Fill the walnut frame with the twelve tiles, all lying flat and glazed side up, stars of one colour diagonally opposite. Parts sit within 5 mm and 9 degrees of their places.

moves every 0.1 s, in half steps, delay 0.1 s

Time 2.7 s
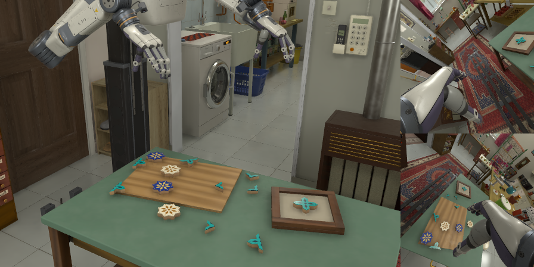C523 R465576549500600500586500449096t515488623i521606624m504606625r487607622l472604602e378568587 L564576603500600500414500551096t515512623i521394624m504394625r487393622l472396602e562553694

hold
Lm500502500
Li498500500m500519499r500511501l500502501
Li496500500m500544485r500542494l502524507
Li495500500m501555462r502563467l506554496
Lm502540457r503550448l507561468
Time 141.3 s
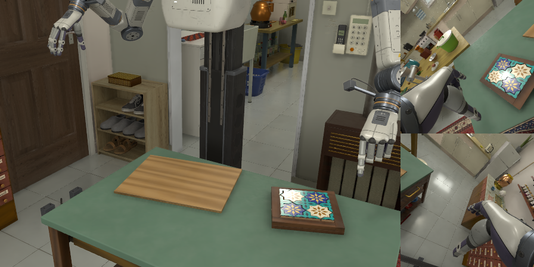C523 R384576625500600500446500416096t515488623i521606624m504606625r487607622l472604602e426568710 L607616481500600500554500584066t515508624i515399625m507456574r490460566l479461560e614499540

hold
hold
hold
hold
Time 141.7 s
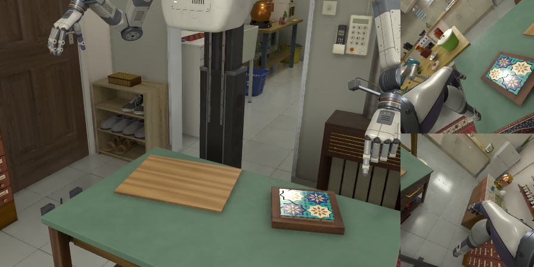C523 R384576625500600500446500416096t515488623i521606624m504606625r487607622l472604602e426568710 L609616481500600500554500584066t515508624i515399625m507456574r490460566l479461560e614499540

hold
hold
hold
hold
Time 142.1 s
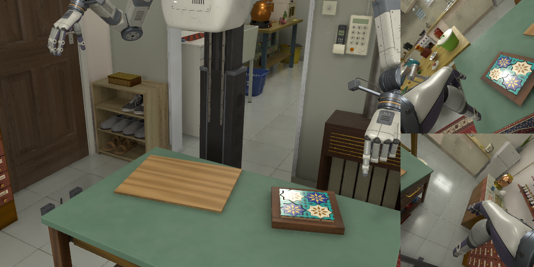C523 R384576625500600500446500416096t515488623i521606624m504606625r487607622l472604602e426568710 L609617481500600500554500584066t515508624i515399625m507456574r490460566l479461560e614499540

hold
hold
hold
hold
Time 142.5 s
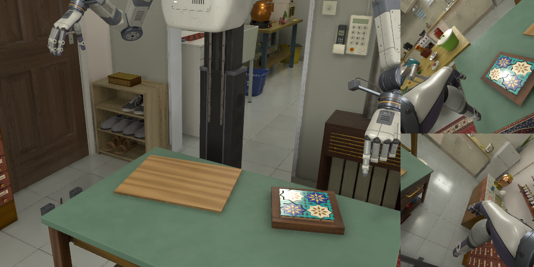C523 R384576625500600500446500416096t515488623i521606624m504606625r487607622l472604602e426568710 L609616481500600500554500584066t515508624i515399625m507456574r490460566l479461560e614499540

done
